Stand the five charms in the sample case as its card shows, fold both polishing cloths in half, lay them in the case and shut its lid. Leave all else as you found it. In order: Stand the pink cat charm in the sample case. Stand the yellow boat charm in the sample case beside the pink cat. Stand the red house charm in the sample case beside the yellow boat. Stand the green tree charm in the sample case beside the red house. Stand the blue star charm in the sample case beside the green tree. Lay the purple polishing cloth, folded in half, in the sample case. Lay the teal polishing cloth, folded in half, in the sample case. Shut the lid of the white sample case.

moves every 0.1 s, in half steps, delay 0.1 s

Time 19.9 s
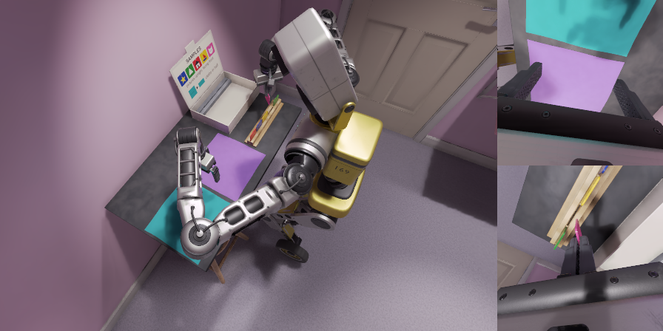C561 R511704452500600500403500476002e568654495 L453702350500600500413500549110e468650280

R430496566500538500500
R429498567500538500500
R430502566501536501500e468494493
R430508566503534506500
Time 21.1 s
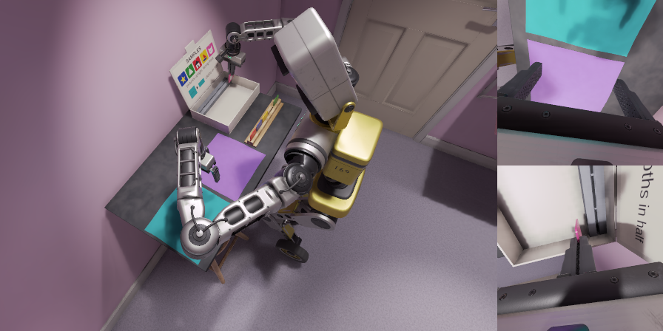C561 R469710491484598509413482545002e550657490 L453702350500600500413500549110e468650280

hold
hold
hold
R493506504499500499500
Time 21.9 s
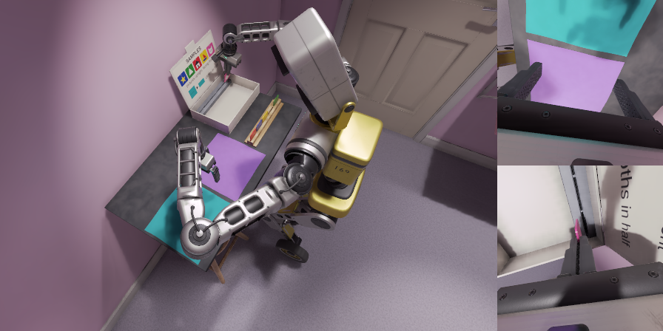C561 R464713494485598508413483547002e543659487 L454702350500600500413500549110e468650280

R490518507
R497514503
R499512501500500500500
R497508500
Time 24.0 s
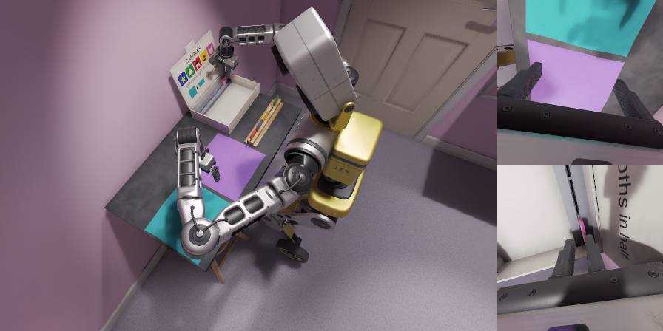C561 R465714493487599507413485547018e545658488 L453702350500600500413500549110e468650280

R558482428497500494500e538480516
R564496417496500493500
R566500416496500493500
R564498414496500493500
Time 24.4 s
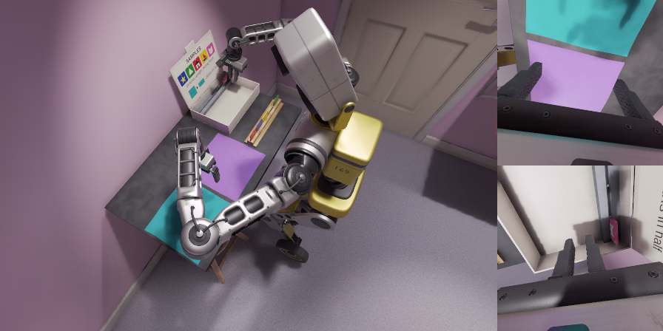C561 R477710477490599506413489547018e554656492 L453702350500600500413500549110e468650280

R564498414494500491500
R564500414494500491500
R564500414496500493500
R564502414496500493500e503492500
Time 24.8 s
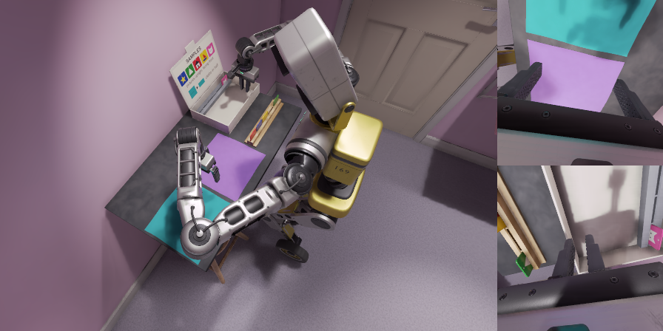C561 R492710458495600503412494548018e557655493 L453702350500600500413500549110e468650280

R564506414496500493500e494492497
R558512423496500493500e493496499
R548518435e487498496
R538520445497498497500e487450487
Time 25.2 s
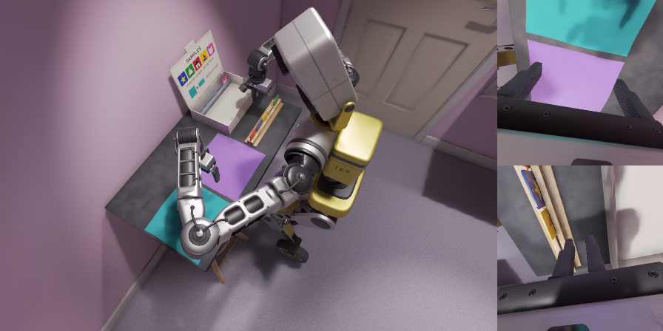C561 R505712441499600501412499548018e555654492 L454702350500600500413500549110e468651280

R527518459e487390470
R519512476e490374456
R511508489500502500500e495406460
R506504497e499456479
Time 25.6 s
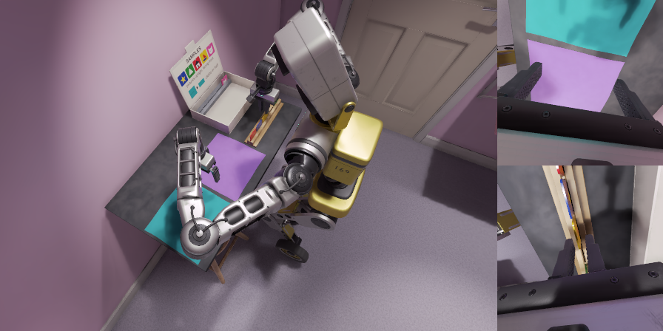C561 R510715434500600500412500547018e553636486 L453702350500600500413500549110e468650280

Re500488494
hold
hold
hold
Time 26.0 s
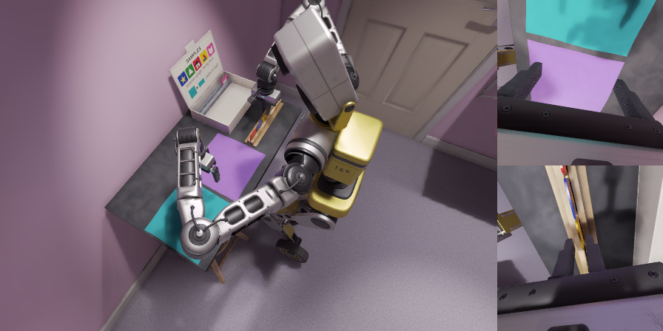C561 R511715433500600500412500548018e553630483 L454702350500600500413500549110e468650280

hold
hold
hold
hold
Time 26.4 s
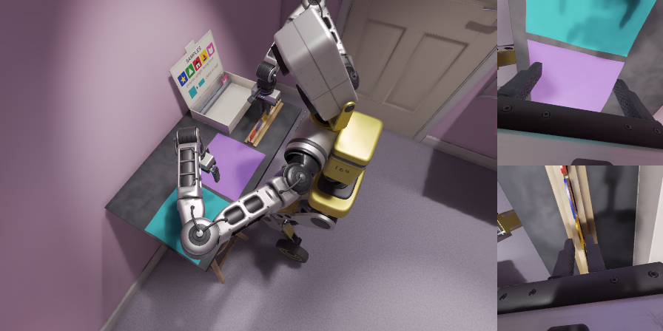C561 R511715433500600500412500548018e553630483 L454702350500600500413500549110e468650280

hold
hold
hold
hold
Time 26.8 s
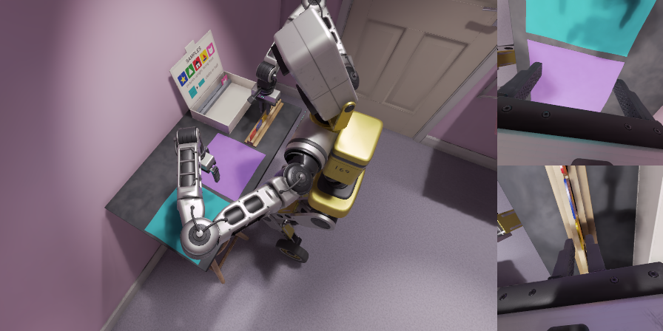C561 R511715433500600500412500548018e553630483 L453702350500600500413500549110e468650280

hold
R500512500e493488490
R500524500e486474480
R500526500e483472474
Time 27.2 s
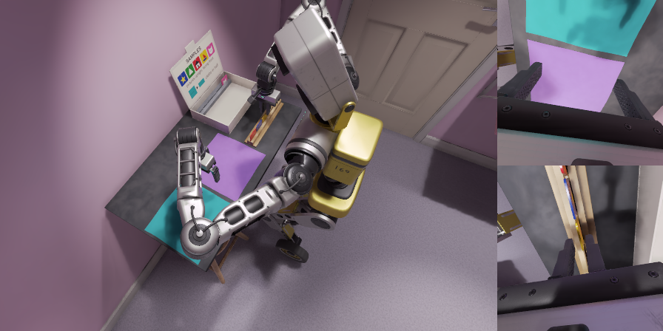C561 R511717434500600500412500548018e551627481 L454702350500600500413500549110e468650280

R500520500e486476477
R500512500e492486489
Re496494496
hold
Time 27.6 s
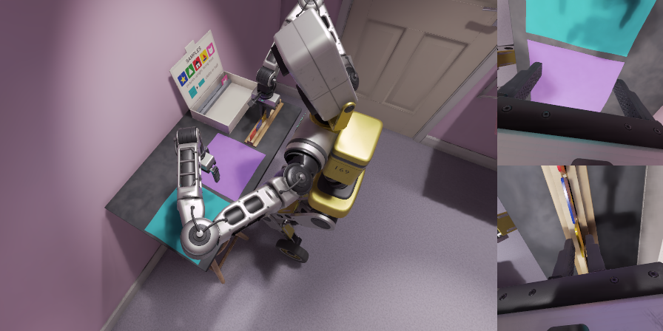C561 R511721433500600500412500548018e549624478 L453702350500600500413500549110e468650280

R501500501500502500494
hold
R500500500500500500500
hold
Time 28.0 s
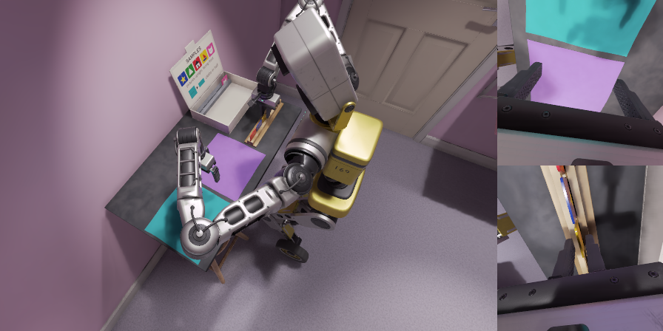C561 R511721434500600500412500548018e549624478 L454702350500600500413500549110e468650280

hold
R500500500500500500496
hold
R500500500500500500497
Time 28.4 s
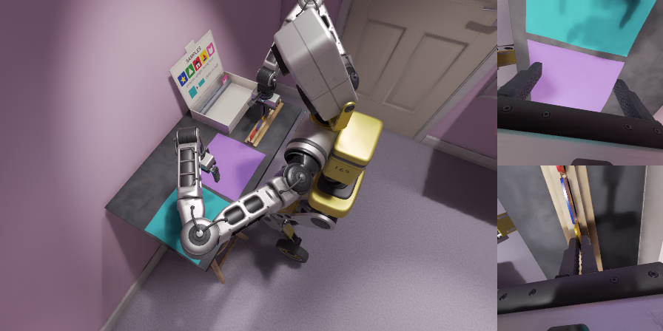C561 R511721434500600500412500548006e549624478 L454702350500600500413500549110e468650280

hold
hold
R500498500
R500488500
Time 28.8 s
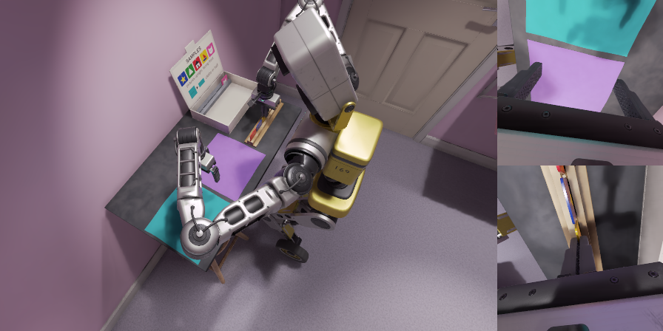C561 R511721434500600500412500548002e549624478 L453702350500600500413500549110e468650280

R500476500500500500504
R500466500
R500460500500498500500
R500456500500488500500
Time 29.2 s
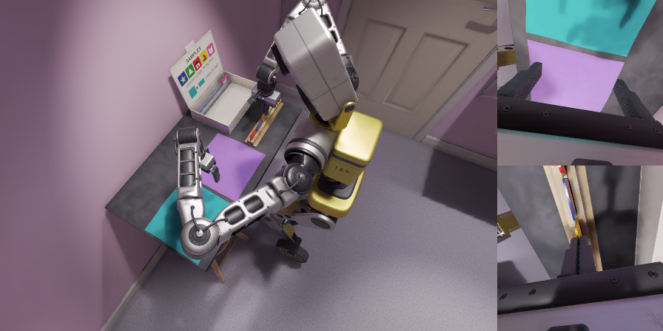C561 R511715434500600500412500548002e554622478 L453702350500600500413500549110e468650280

R500454500500478500500
R500462500500470500500
R500474500500460500500
R499488501500440500500
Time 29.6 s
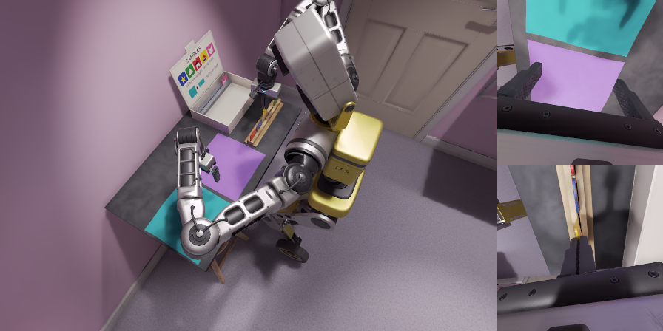C561 R511706433500600500405500531002e558621480 L454702350500600500413500549110e468650280

R500498500500418500500
R500500500500404500500e497518511
R500500500500396500500
R500500500500392500500
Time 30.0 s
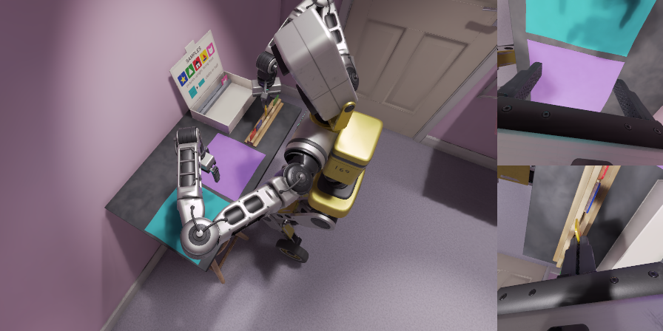C561 R511705434500600500405500468002e558625483 L453702350500600500413500549110e468650280

R500502500500392500500
R500500500500392500500e499516507
R500500500500392500500
R500500500500398500500
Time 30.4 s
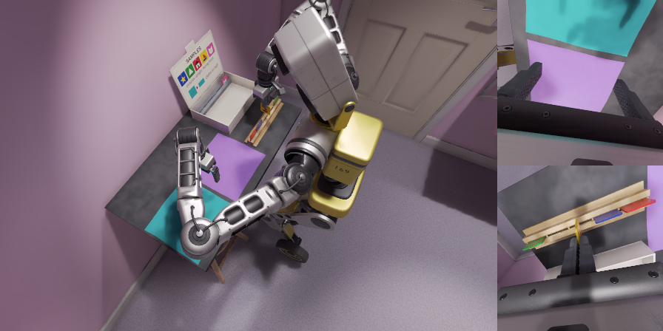C561 R511705434500600500458500409002e557630485 L454702350500600500413500549110e468650280

R497500503500408500500
R487498513500430500500
R474494522500450500500
R457492539500458500500e499510504
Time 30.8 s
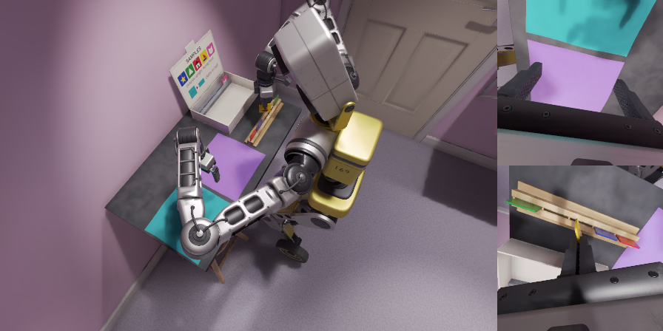C561 R509705435500600500518500402002e557634487 L453702350500600500413500549110e468650280

R443492553500462500500e497506503
R436494563500462500500
R430494566501460501500
R430498566501460501500
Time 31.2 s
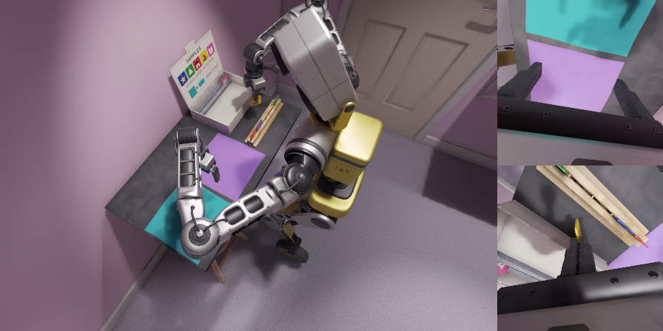C561 R498703445501600500542499409002e556636487 L453702350500600500413500549110e468650280

R430502566501462501500
R430508566503464506500
R430512563506466509500
R432518562508468511500e472512491
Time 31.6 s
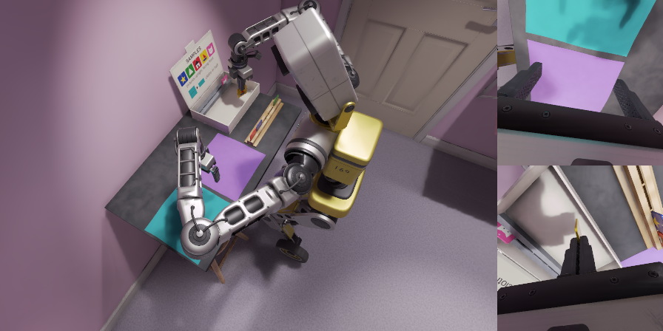C561 R481704462498600501568502427002e548641486 L453702350500600500413500549110e468650280

R433520560510468513500
R436520560511470514500
R442520555511474514500
R453516541510480513500
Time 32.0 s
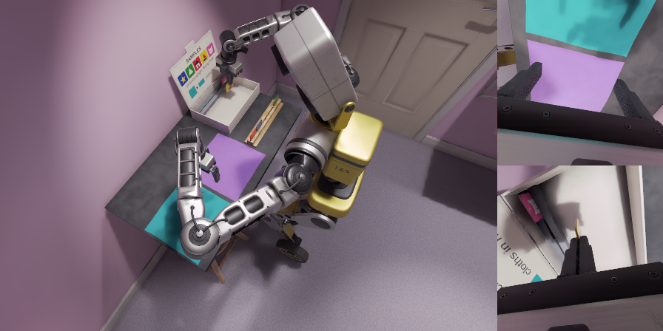C561 R468708473490599506581511443002e544644485 L453702350500600500413500549110e468650280

R467510527508486511500
R483504514504492507500
R496502504503496503500
R500500500
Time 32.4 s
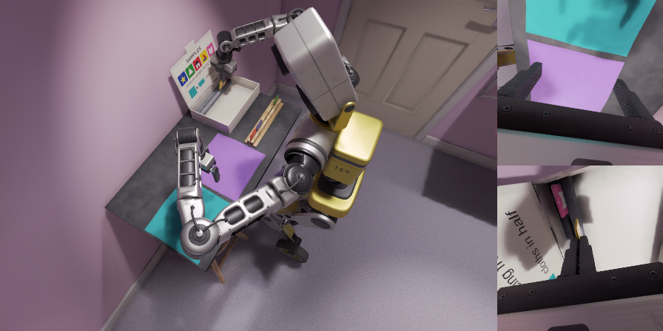C561 R461710480482598510586521453002e542647484 L454702350500600500413500549110e468650280

hold
hold
hold
R493506504499500499500
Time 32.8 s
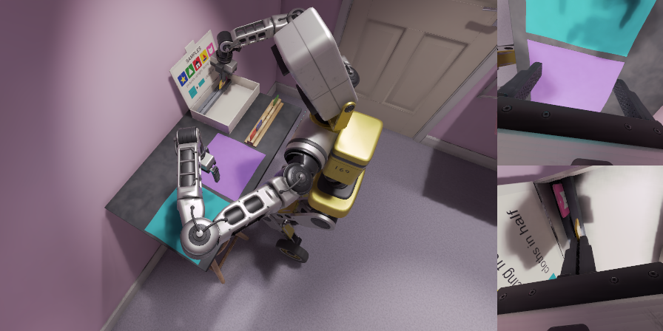C561 R461710480482598510586521454002e542647484 L453702350500600500413500549110e468650280

R486512508497500497500
R479520513497500494500
R474522514497500494500
R482522510499500496500
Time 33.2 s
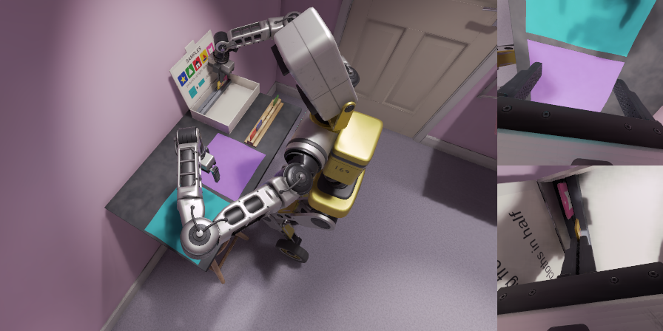C561 R457713482485598508587517453002e538649483 L454702350500600500413500549110e468650280

R491518506499500499500
R497514503
R497510500
R497508500
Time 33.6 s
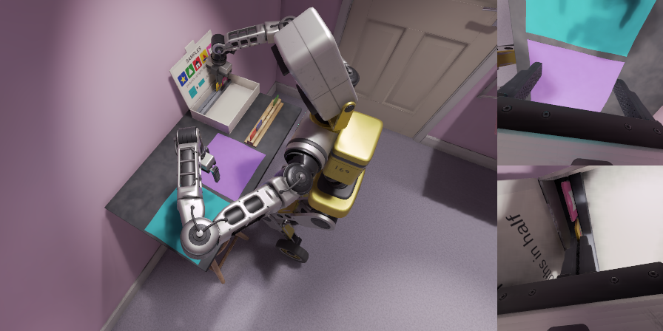C561 R455717483486599507587516453002e535652481 L454702350500600500413500549110e468650280

R500508500
hold
R503508500
R500506500
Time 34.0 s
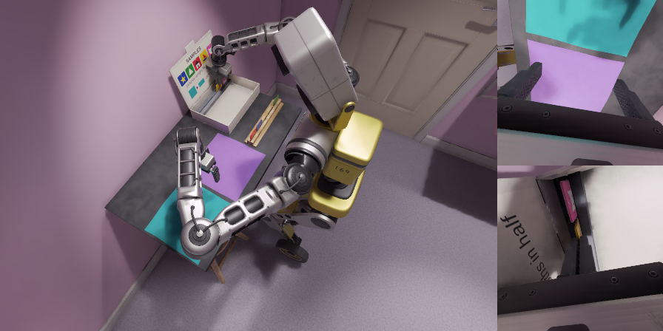C561 R455719483486599507587516453002e534653481 L453702350500600500413500549110e468650280

R500506500
hold
hold
hold
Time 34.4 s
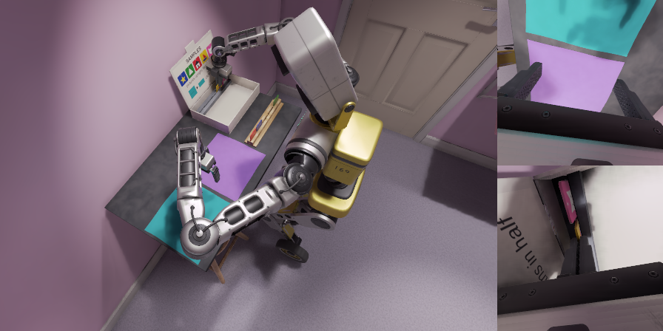C561 R455720483486599507587516453002e534653481 L453702350500600500413500549110e468650280

R500500500500500500516
hold
hold
hold
R503492500
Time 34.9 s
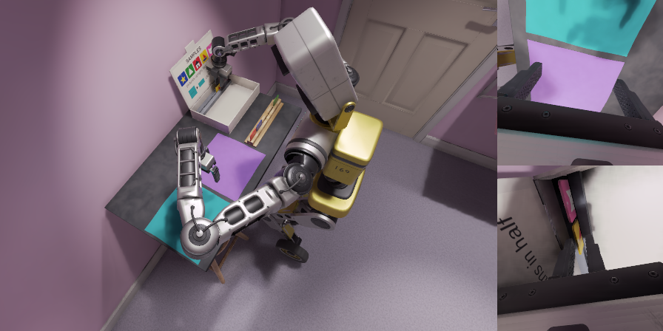C561 R455720483486599507587516453018e534653481 L453702350500600500413500549110e468650280

R506478497
R514464486499500499500
R527456468
R536462445499500496500
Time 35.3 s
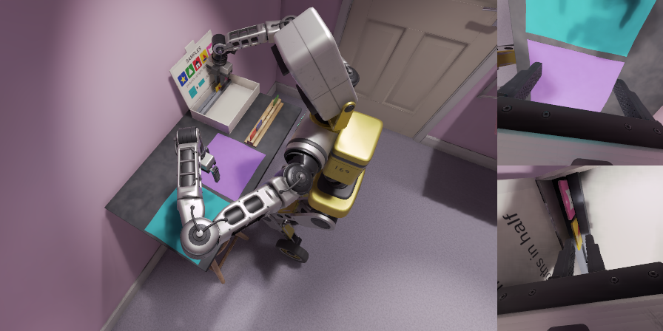C561 R458714481486599507587515453018e538649482 L453702350500600500413500549110e468650280

R541480425497500494500e518472504
R547496414497500494500e517474503
R549500410497500494500e511478500
R549500410496500493500
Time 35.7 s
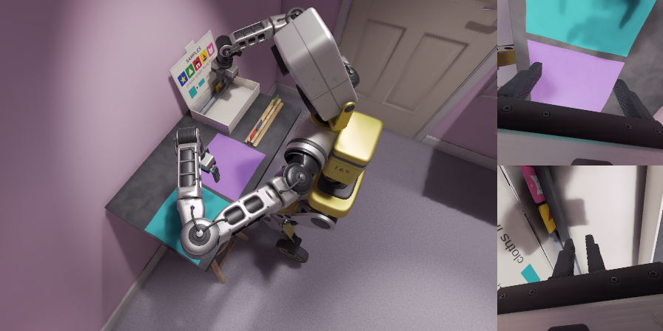C561 R466710467489599506587512453018e541644483 L453702350500600500413500549110e468650280

R547498411496500493500
R547498411496500493500
R546498410496500493500
R547500408496500493500
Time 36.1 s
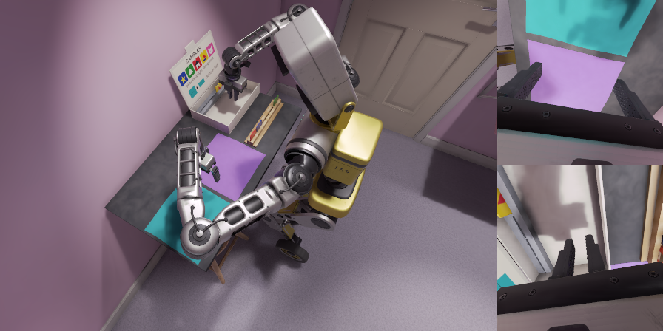C561 R478710445494600503588507452018e540640481 L454702350500600500413500549110e468650280

R549500410497500494500e480482480
R547502411497500494500e477482477
R547508411496500496500e473488473
R544514417496500496500
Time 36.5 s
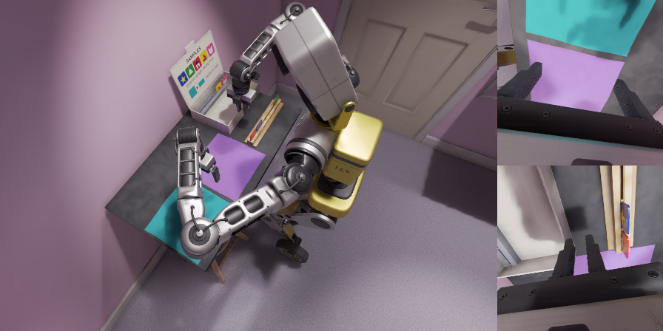C561 R487710428498600502588503452018e536638478 L454702350500600500413500549110e468650280

R539520428
R531522444
R520518461
R511510477
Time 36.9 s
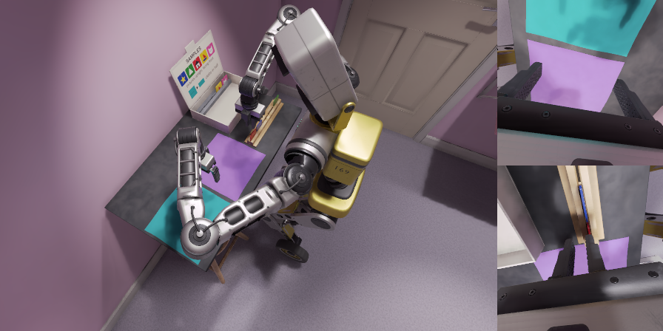C561 R497714411500600500588500452018e529637471 L453702350500600500413500549110e468651280

hold
hold
hold
hold
